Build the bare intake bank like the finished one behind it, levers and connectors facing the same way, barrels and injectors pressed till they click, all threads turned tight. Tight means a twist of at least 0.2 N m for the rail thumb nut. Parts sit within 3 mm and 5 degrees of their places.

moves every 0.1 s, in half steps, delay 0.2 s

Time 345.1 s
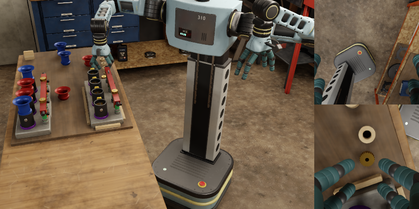C532 R433686638500600500599500487026t518479631i519521631m481521631r481478631e443627714 L587634535500600500414500450112t519566631i519434631m481434631r481566631e649612566

Rt501500500i500499500m500499500r500501500
Rt500503499i500494498m500494498r500505499
R501506506t500501500i500499500m500499500r500502500
R503518513t500503499i500495499m500496499r500504499
R505530515t500505499i500492498m500493498r500508498
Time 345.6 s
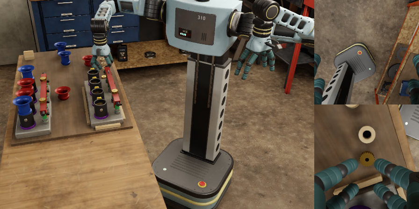C532 R433687638500600500599500487016t519483630i519516630m481515630r481483630e443627714 L587634535500600500414500450112t519566631i519434631m481434631r481566631e649612566

R503538513t500500501i500502501m500502501r500500501
R502540509
R502536502t500497501
R502530502t500505500i500496501m500497501r500504501
R502520502t500505500i500495500
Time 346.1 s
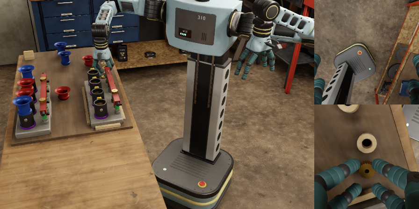C532 R433695640500600500599500487017t519484631i519516631m481516631r481484631e444627715 L587634535500600500414500450112t519566631i519434631m481434631r481566631e649612566

R500512502t500505500i500494500m500495500
Ri500496499m500496499r500504499
Rt500505498i500491497m500492497r500509497
Rt500507498i500490496m500490496r500511496
R498500502t500501500i500501500m500500501r500500501
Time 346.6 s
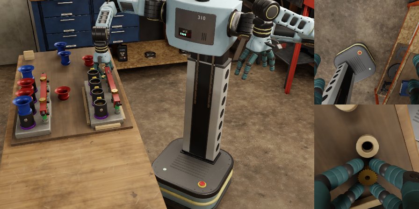C532 R433697640500600500599500487004t519490631i519509631m481510631r481490631e443627715 L587634535500600500414500450112t519566631i519434631m481434631r481566631e649612566

R489498502t500498501r500496501
R477498501e498506498
R463500500i500502501
R457500499
R459500500
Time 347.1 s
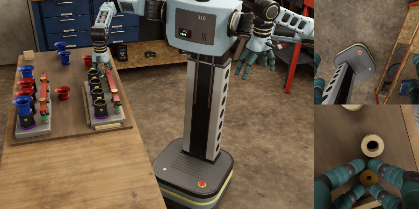C532 R430697640500600500599500487004t519490631i519510631m481511632r481490631e443627714 L588634535500600500414500450112t519566631i519434631m481434631r481566631e649612566

R471502502m500498499
R483502503
Rm500497499
hold
R500500502m500496499
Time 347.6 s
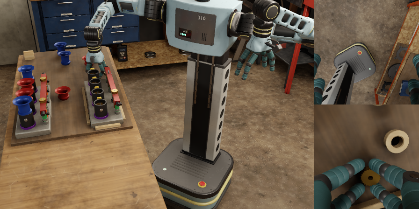C532 R424697640500600500599500487004t519490631i519511631m481512632r481490631e442627713 L588634535500600500414500450112t519566631i519434631m481434631r481566631e649612566

hold
hold
Rm500497499
hold
Rm500500499
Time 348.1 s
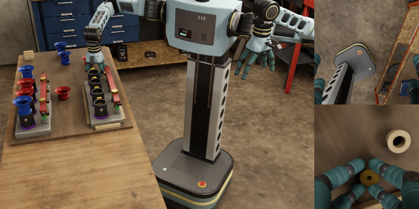C532 R424697640500600500599500487004t519490631i519510631m481509631r481490631e442627713 L587634535500600500414500450112t519566631i519434631m481434631r481566631e649612566

Rm500501500
Rt500494500i500506500m500508500r500494500
Rt500493500i500508500m500509501r500493500
R502502502
Ri500504500
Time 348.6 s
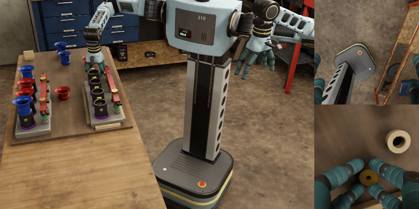C532 R424697640500600500599500487011t519486631i519514631m481513631r481486631e442627713 L587634535500600500414500450112t519566631i519434631m481434631r481566631e649612566

R502500500
R502498500
R500494500t500499500
R500480502500498500500m500502500
R502466502500490500500m500501500
R501452504500466500500
R499448504500440500500t500493500i500506500m500506500r500493500
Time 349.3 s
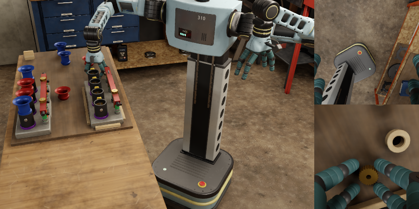C532 R424695640500600500599500487018t519483631i519517631m481517631r481483631e442627714 L587634535500600500414500450112t519566631i519434631m481434631r481566631e649612566

R499454504500416500500t500490500i500510500m500510500r500490500e504504503
R499464504500400500500m500509500e504506503
R499476506500392500500
R499482506500390500500
R499488506500390500500
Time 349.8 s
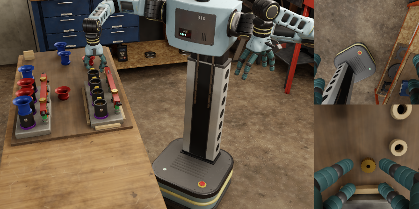C532 R424686641500600500593500538036t519474631i519526631m481526631r481474631e444627715 L587634535500600500414500450112t519566631i519434631m481434631r481566631e649612566

R499490506500390500500e502500502
R499494506500390500500e503504505
R499496506500388500500
R499496506500388500500
R499498506500388500500
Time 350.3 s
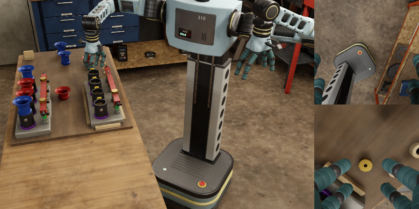C532 R423684642500600500537500593038t519473631i519527631m481527631r481473631e444627715 L587634535500600500414500450112t519566631i519434631m481434631r481566631e649612566

R499500506500390500500e503502505
R499502506500390500500
R499502504498390500500
R499502506498390500500
R499502506500390500500e503502505
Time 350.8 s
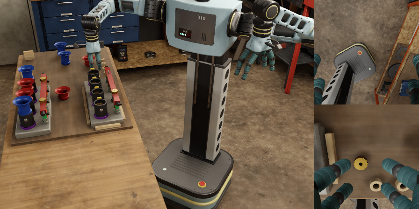C532 R423684643500600500451500587038t519473631i519527631m481527631r481473631e444627716 L587634535500600500414500450112t519566631i519434631m481434631r481566631e649612566

R499504506500390502500
R499504506500388502500
R499506506500388500500
R499506506500390500500e503500505
R499506506500394500500
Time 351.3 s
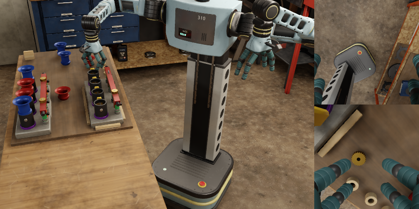C532 R422685643500600500405500532038t519473631i519527631m481527631r481473631e445627717 L587634535500600500414500450112t519566631i519434631m481434631r481566631e649612566

R499506504500404500500
R499506504500416500500
R500504502500438500500
R499504504500458500500
R502500502500478500500
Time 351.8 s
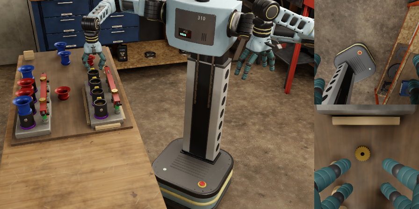C532 R422686644500600500409500459038t519473631i519527631m481527631r481473631e445626717 L587634535500600500414500450112t519566631i519434631m481434631r481566631e649612566

R502500502
hold
hold
R504510501e500510498
R506522501e500506500
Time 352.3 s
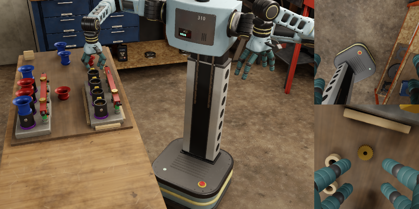C532 R422687644500600500413500450038t519473631i519527631m481527631r481473631e445626717 L587634535500600500414500450112t519566631i519434631m481434631r481566631e649612566

R506536501e498504498
R504542501
R502540500
R502534502
R500526502
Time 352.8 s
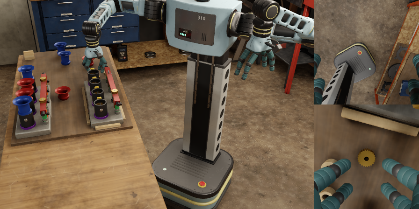C532 R422694644500600500413500450038t519473631i519527631m481527631r481473631e445626716 L587634535500600500414500450112t519566631i519434631m481434631r481566631e649612566

R500516502t500505500i500494500m500494500r500505500
R502508500t500511500i500488500m500488500r500512500
R502504500t500511500m500488500
R504506503t500511500i500489500m500487500r500511500
Rt500506497i500489496m500485495r500510496
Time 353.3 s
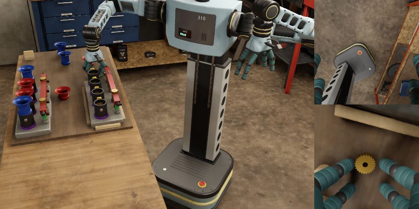C532 R422697644499600500413499450023t519481631i519520632m481524632r481483631e444626716 L587634535500600500414500450112t519566631i519434631m481434631r481566631e649612566

Rt500514493i500476488m500473488r500520490
R504506503t500521489i500465480m500467481r500527483
R504502503t500519491m500477486r500521487
R504498503t500520491i500464480m500481489r500519489
R504486503i500465481
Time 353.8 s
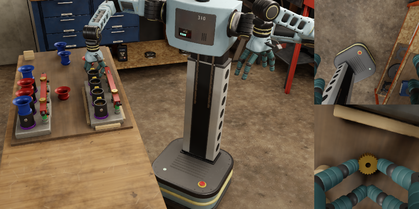C532 R422697644499600499413499450019t519484629i519519631m481506626r481495626e444626716 L587634535500600500414500450112t519566631i519434631m481434631r481566631e649612566

R504468501500498498500i500464480
R506436493500494500500
R512410482500490500500
R520392463500480500500
R530390443500470500500
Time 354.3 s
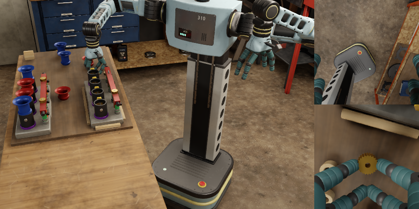C532 R423688643500600500415500448018t519484629i519519631m481506626r481496626e445626716 L587634535500600500414500450112t519566631i519434631m481434631r481566631e649612566

R541400421500458500500
R551416404500448498500
R555438393500444498500
R558456392500442500500
R554474401500446500500e460468398
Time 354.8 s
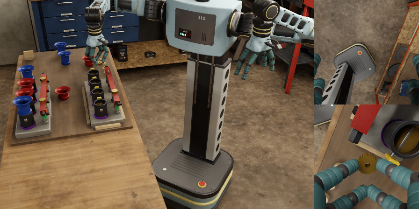C532 R432668624500600500437500422018t519484629i519518631m481506626r481496626e435621703 L587634535500600500414500450112t519566631i519434631m481434631r481566631e649612566

R546486416498454500500e472470410
R533494440498466500500e483474435
R522498462498478500500
R512500480
R506500493
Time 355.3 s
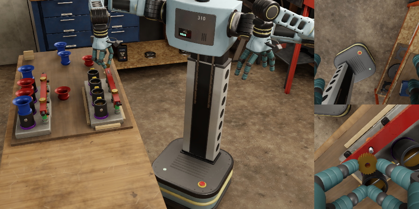C532 R440666609500600500461500408018t519484629i519518631m481506626r481496626e429616685 L587634535500600500414500450112t519566631i519434631m481434631r481566631e649612566

hold
hold
R502504502
R501508504
R501512504
R501514504
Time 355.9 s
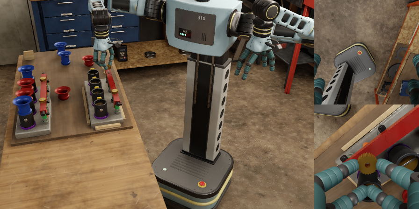C532 R440666608500600500461500408018t519484629i519518631m481506626r481496626e428615684 L587634535500600500414500450112t519566631i519434631m481434631r481566631e649612566

R502516502
R502518502
R502516502
R502514502
hold
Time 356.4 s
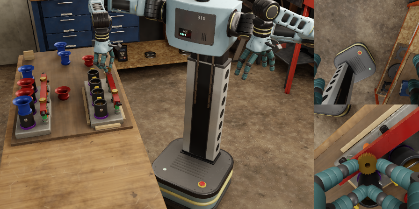C532 R440670609500600500461500408018t519484629i519518631m481506626r481496626e428616685 L587634535500600500414500450112t519566631i519434631m481434631r481566631e649612566

hold
hold
hold
hold
R507500508500548500500
R511500515500598500500
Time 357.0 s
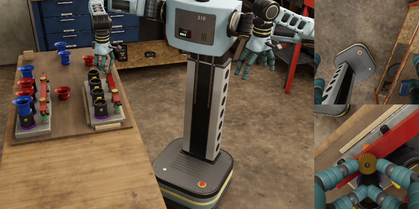C532 R440671609500600500461500408018t519484629i519518630m481506626r481496626e428617685 L587634535500600500414500450112t519566631i519434631m481434631r481566631e649612566

R519500518500636500500
R521500515500648498500
R525500509500652498500
R525500505500654498500
R527500499500654500500e499494487
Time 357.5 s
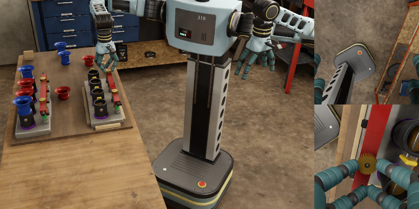C532 R443671611500600499404500470018t518484629i519518630m481506626r481496626e429618687 L587634535500600500414500450112t519566631i519434631m481434631r481566631e649612566

R526500495500652500500e497492483
R523498488500652498500e496490479
R519500486500652498500t500519492e497488477
R514500481500652498500e496490472
R510500480500652500500
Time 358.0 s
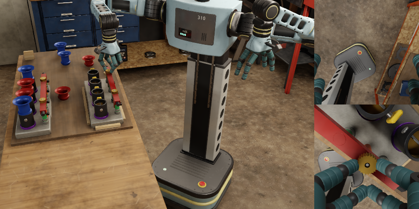C532 R448671610500600500431500573018t518484630i519518630m481506626r481496626e428616684 L587634535500600500414500450112t519566631i519434631m481434631r481566631e649612566

R505500477500654500500
R501500478500654500500
R494500478498654500500
R490500480498652500500e500490482
R485500483500652500500
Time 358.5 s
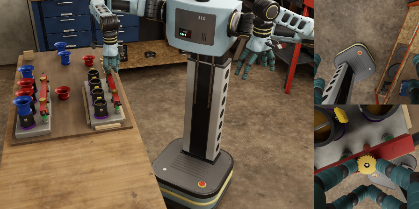C532 R449671605500600500535500594018t518483630i519517630m481506626r481496626e427615678 L587634535500600500414500450112t519566631i519434631m481434631r481566631e649612566

R480500488500652500500
R479500494500652500500
R476500497500652500500
R477500503500654500500
R478500510500654500500t500516494i499473487m500485492r500514492
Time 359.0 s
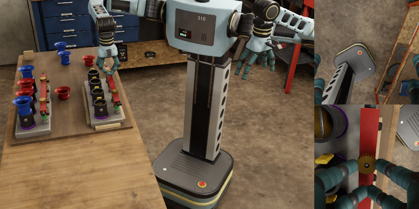C532 R445671602500600500600500500018t518483630i519517630m481506626r481496626e427614677 L587634535500600500414500450112t519566631i519434631m481434631r481566631e649612566

R479500514500654502500t500505499i500490497m500495498r500505498e501500513
R482500517500646500500t500499500i500501500m500501500r500499500e502496519
R488500516500610500500t500497500i500503500m500503500r500497500
R494500511500566500500t500495500i500505500m500505500r500495500
R499498506500524500500t500492500i500507500m500512502r500487502
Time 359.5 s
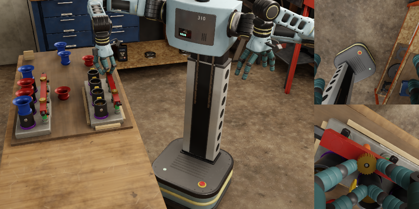C532 R441671604500600500558500419022t518481630i519519631m481508627r481494627e428615680 L588634535500600500414500450112t519566631i519434631m481434631r481566631e649612566

R502496500500490502500t501495500i500506500m500513503r500485503
R509496494494442507500i500503500m500512503r500487503
R514496491490398510500m500508502r500491502
R519498490490368508500t500500501m500505502r500495502
R522498492493356505500m500503501
